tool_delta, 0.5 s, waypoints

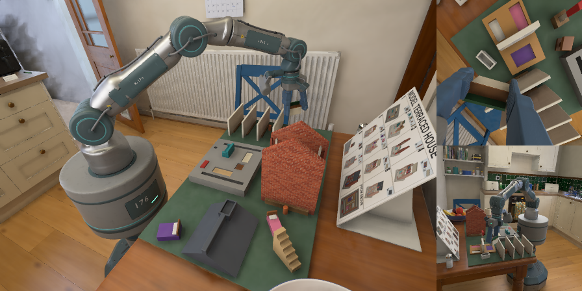R 249 462 862, 1 100 0, -97 1 -25, 65. Base. Camera 1341, -5 57 82, 100 9 0

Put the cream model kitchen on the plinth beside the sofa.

R526564465499500573491
